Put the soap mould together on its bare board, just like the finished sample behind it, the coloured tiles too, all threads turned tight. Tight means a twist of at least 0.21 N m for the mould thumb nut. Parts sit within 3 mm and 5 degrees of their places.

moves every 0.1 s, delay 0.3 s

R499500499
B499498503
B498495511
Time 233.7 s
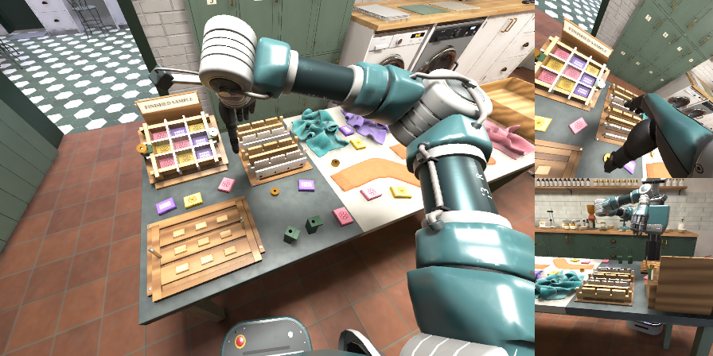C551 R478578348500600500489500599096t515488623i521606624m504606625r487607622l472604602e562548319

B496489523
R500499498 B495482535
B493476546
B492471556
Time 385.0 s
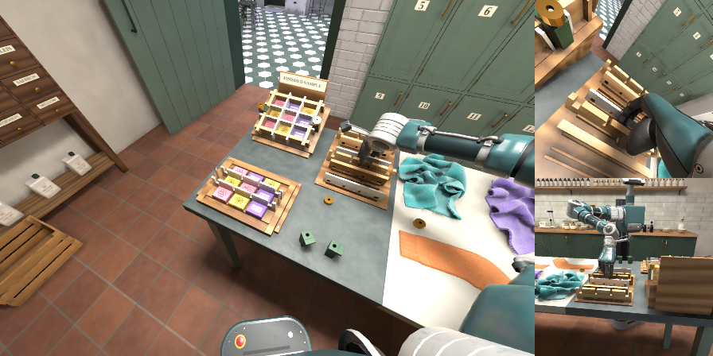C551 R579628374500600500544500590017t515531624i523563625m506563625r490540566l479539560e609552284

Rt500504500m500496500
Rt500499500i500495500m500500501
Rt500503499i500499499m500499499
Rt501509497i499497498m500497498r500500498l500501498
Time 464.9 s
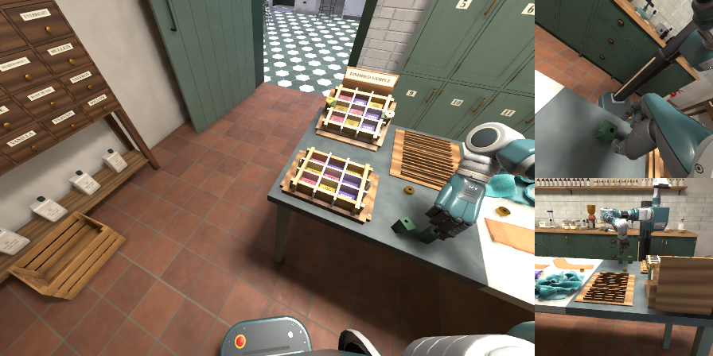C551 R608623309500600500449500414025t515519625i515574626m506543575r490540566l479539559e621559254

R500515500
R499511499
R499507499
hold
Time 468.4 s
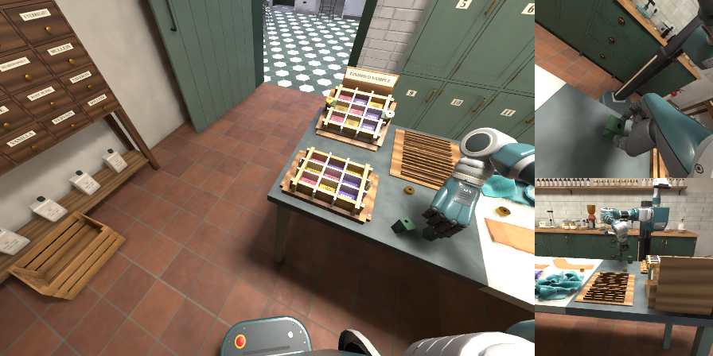C551 R607623310500600500449500414011t515527624i518564625m506543568r491540561l480537557e620559255

R462476525
R457481528501498500500
R454484530
R454485531501498500500e484494539
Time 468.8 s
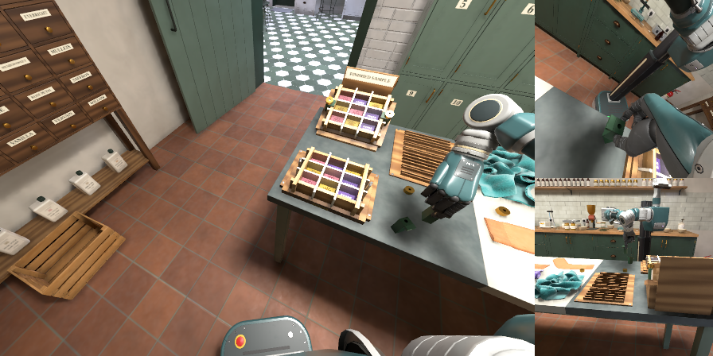C551 R597608318500600500450500414011t515527624i518564625m506543568r491540561l480537557e619558262

R454486531e481493540
R454487531500498500500e478494541
R453491531e475496541
R453494531501499500500e473497539
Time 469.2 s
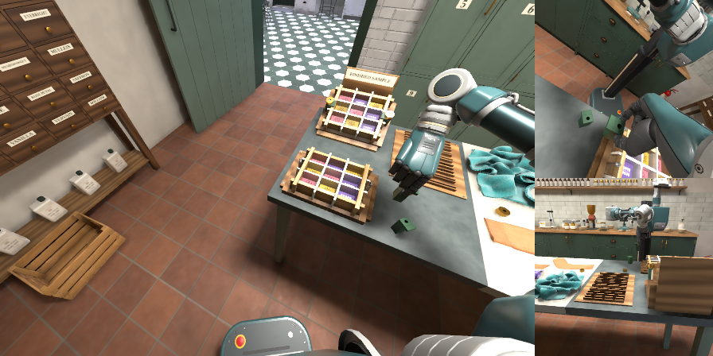C551 R576602332500600501452501412011t515527624i518564625m506543568r491540561l480537557e613556277

R453497531501499500500e470497538
R453499531501498500500e466497538
R452500531501498501500
R452501531501498501500
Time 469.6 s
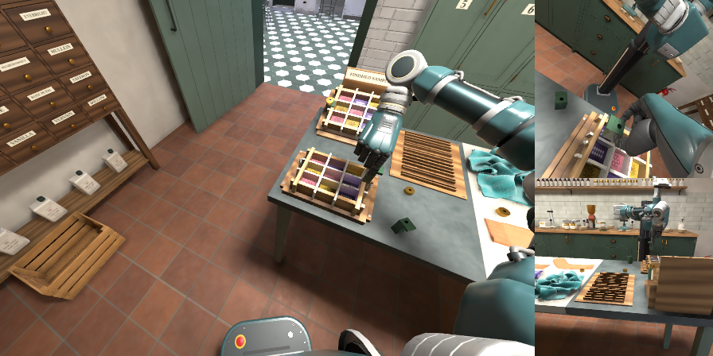C551 R557600345500600501454500411011t515527624i518564625m506543568r491540561l480537557e602555294

R453502531501498500500
R454503531
R456505528501499500500e452501528
R461505525e454500523
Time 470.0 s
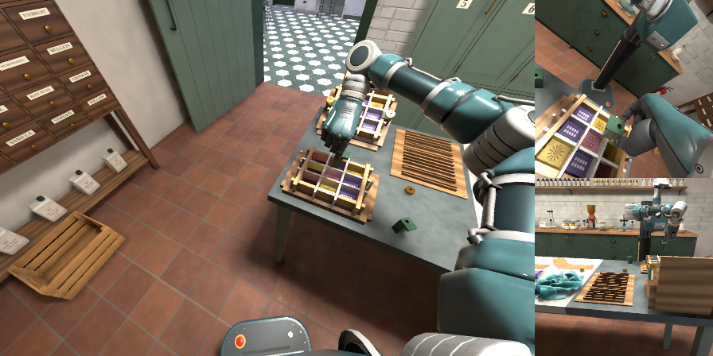C551 R540600356499600501456500410011t515527624i518564625m506543568r491540561l480537557e585554308

R472506518502499500500
R482507511
R491505504501499500500
R496502501
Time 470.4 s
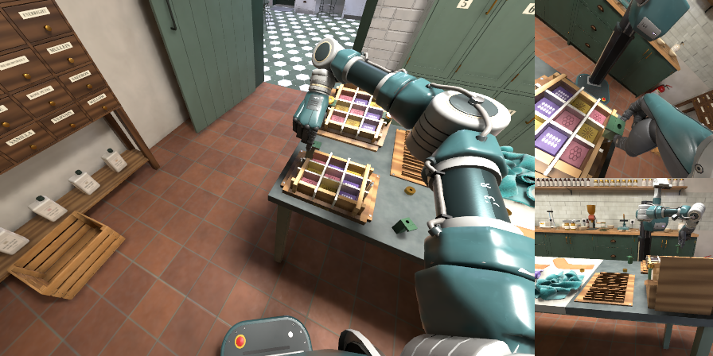C551 R525603366499600501457501410011t515527624i518564625m506543568r491540561l480537557e568555317

hold
R499500499
hold
hold
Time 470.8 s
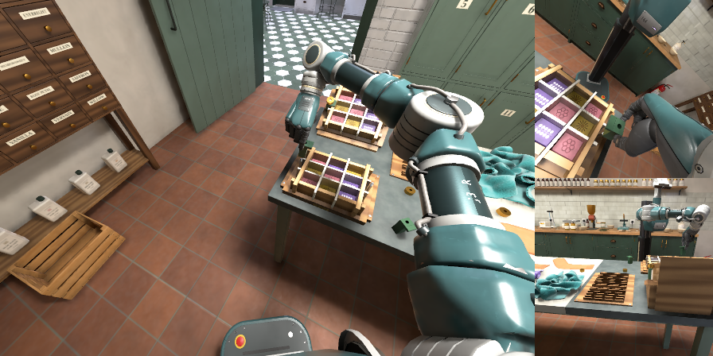C551 R523605368499600502458501409011t515527624i518564625m506543568r491540561l480537557e565556319

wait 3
R496504500498504498500
R494508501497506496500
R494510501497505497500
R497507500
R500506498
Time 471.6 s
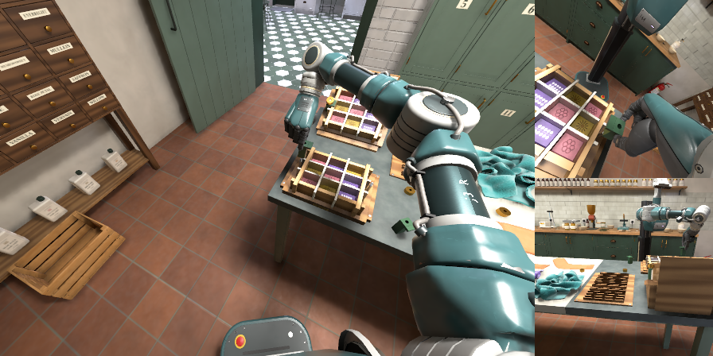C551 R522607369502600499453500412011t515527624i518564625m506543568r491540561l480537557e563557319

R500506498
R499507498
R499507499
R500509499
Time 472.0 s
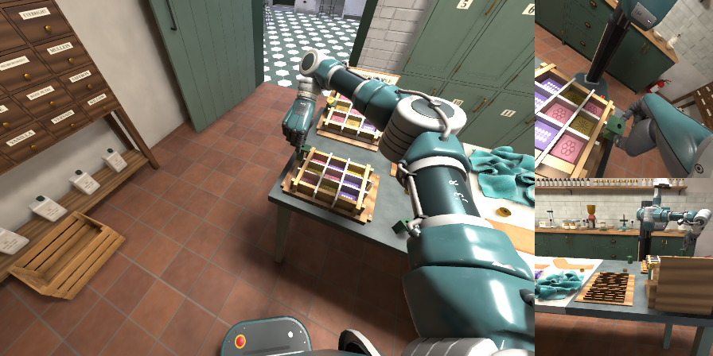C551 R522609369502600498453500412011t515527624i518564625m506543568r491540561l480537557e562558320

R501509498
R501508498
R499501498
hold
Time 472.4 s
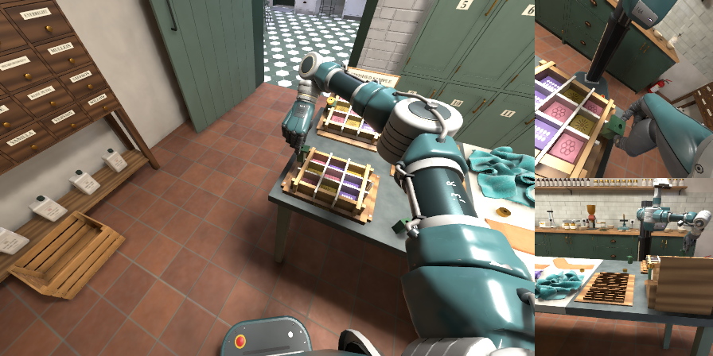C551 R522613369502600498453499412011t516527624i518564625m506543568r491540561l480537557e561560320

hold
hold
R500501498501501501500
R500502498502502503500
